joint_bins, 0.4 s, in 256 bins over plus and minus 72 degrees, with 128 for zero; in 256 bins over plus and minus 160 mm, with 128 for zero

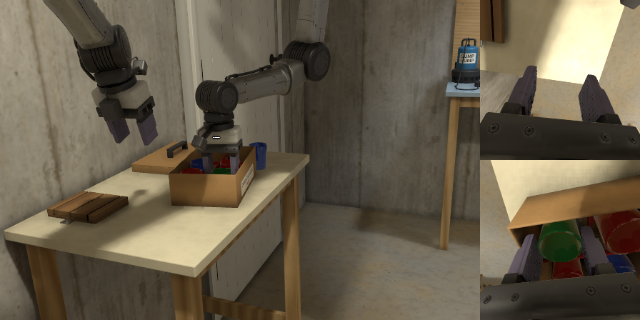R joints 6 3 -72 89 6 -88 -33, 195 79 77, 0 0 -100, 97 24 0, 51. L joints 53 73 -109 125 53 -40 -26, 258 297 214, 1 -31 -95, -100 -3 0, 55. Torso joints 631. Base. Camera -323 1009 426, 43 -85 -29, -90 -44 -5

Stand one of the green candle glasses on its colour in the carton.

128 128 128 127 128 129 128 178 128 128 128 128 128 128 128 150 128 128 128 128
